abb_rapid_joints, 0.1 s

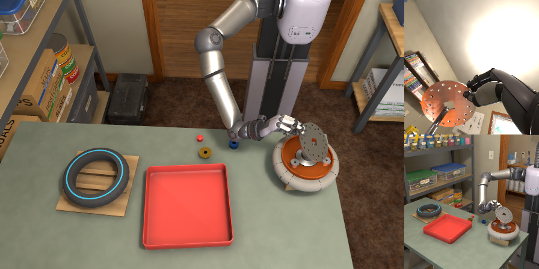R joints 92 41 47 80 72 -80 -154, 551 -49 213, 35 93 -6, 2 6 100, 0, tips 12 35 103, 20 45 105, 4 45 105, -8 36 47. Torso joints 831. Base. Camera 1129 -301 984, -58 -3 -81, -5 100 0
MoveAbsJ [92.4,41.0,47.0,80.2,71.8,-80.4,-153.9], vmax, fine, tool0;
g_MoveTo 0.0;
Set_thumb [12.3,35.1,102.8];
Set_index [19.7,45.4,105.1];
Set_middle [4.4,45.3,105.3];
Set_ring [-8.2,35.7,47.2];
Set_torso [830.7];
Set_base [0.0,0.0,0.0];

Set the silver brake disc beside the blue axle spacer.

MoveAbsJ [94.9,42.3,47.1,82.6,72.5,-79.3,-153.6], vmax, fine, tool0;
Set_thumb [14.5,49.7,96.9];
Set_index [17.5,35.4,100.4];
Set_middle [4.1,34.0,99.0];
Set_ring [-8.2,36.3,46.5];
